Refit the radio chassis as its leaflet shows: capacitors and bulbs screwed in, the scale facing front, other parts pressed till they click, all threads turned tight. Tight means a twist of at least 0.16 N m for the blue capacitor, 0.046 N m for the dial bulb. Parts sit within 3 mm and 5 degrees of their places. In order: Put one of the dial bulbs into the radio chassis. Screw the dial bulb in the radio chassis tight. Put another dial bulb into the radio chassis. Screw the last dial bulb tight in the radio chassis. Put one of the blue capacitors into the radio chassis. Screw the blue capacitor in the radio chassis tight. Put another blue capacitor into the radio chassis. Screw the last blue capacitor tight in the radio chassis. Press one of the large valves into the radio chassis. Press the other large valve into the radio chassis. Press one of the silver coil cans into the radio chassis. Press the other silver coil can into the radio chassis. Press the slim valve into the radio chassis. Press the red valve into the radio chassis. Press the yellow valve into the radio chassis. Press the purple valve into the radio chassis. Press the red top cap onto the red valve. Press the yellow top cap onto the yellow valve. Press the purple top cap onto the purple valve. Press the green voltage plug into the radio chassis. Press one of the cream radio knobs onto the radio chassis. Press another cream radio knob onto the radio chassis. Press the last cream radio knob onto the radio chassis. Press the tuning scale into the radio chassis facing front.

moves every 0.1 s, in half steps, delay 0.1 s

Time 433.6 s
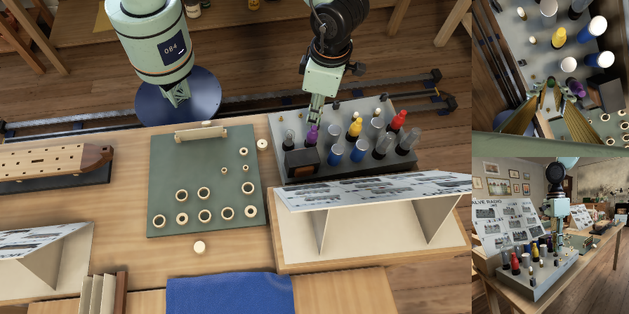C562 R540693384500600500465500406020e477529446

R500512498
R500512498
R500510500
R500510500
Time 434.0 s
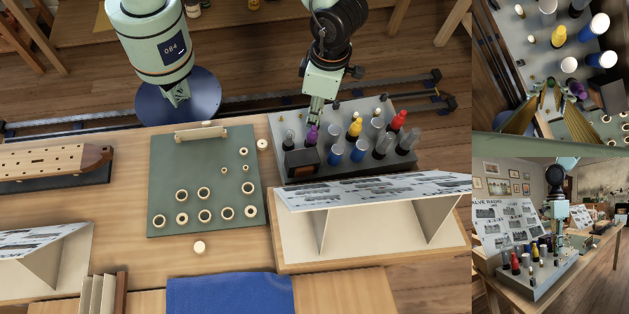C562 R540695384500600500465500406020e477531445

R500510500
hold
hold
R500510500
R500514500
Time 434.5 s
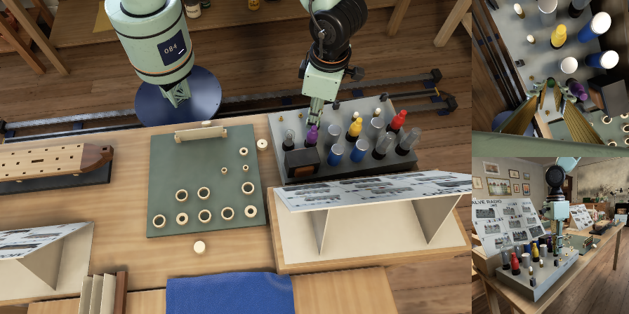C562 R540696384500600500465500406020e478531444

R500518500
R500518500
R500520500
hold
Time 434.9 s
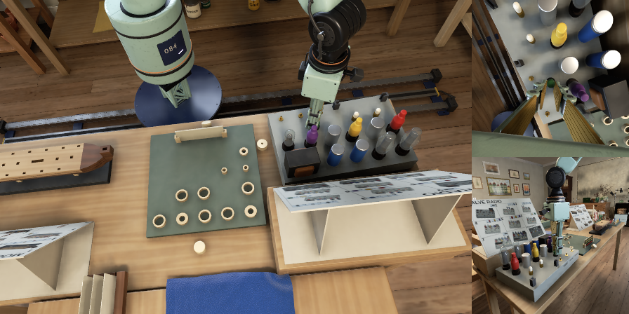C562 R540698384500600500465500406020e478532444

R500514500
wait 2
R500510500
R500504500
R500500500
R500498500
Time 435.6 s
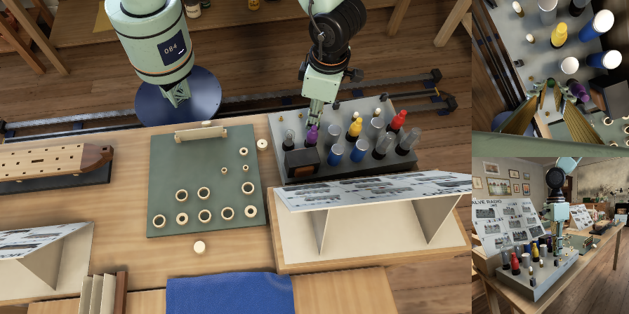C562 R540698384500600500465500406020e478532444

R500496500
hold
hold
R500500500
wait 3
R500500500500500500511
hold
hold
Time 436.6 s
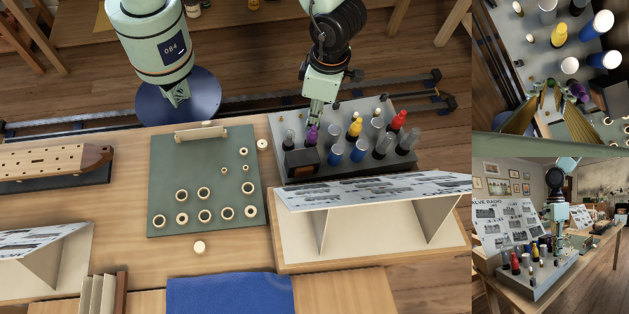C562 R540698384500600500465500406020e478532444

hold
hold
hold
R500488500
R498476500
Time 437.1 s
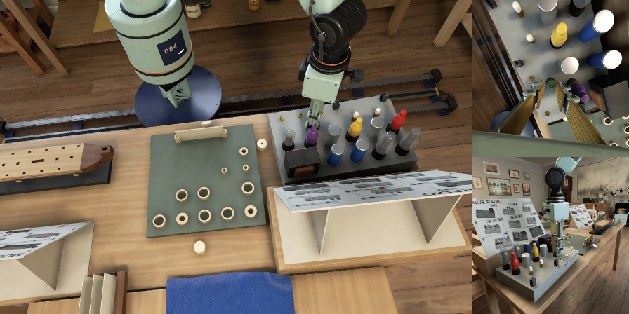C562 R540697384500600500465500406031e478532444

R498456500
R500442500
R500426502
R500418498500502500513
